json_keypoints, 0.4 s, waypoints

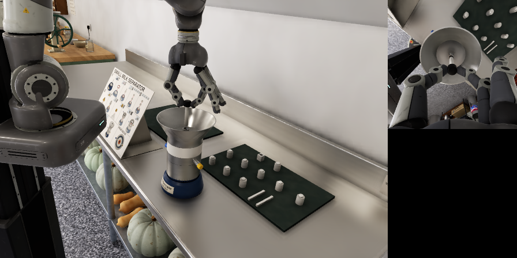R 413 165 324, 4 -1 -100, 99 -14 4, 18, tips 0 -22 175, 30 103 174, 0 19 177, -30 95 176. Base. Camera 489 -637 620, -6 90 -44, 99 9 6
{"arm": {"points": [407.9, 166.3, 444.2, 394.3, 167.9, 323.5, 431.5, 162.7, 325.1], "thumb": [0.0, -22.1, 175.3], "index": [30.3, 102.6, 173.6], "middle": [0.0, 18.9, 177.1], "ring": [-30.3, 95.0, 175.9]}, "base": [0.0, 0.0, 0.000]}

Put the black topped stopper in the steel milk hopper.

{"arm": {"points": [408.2, 165.8, 430.2, 401.7, 167.0, 309.9, 424.1, 163.6, 310.8], "thumb": [0.0, -11.8, 171.7], "index": [30.3, 107.6, 170.2], "middle": [0.0, 3.2, 171.3], "ring": [-30.3, 95.1, 175.8]}, "base": [0.3, 0.0, 0.000]}
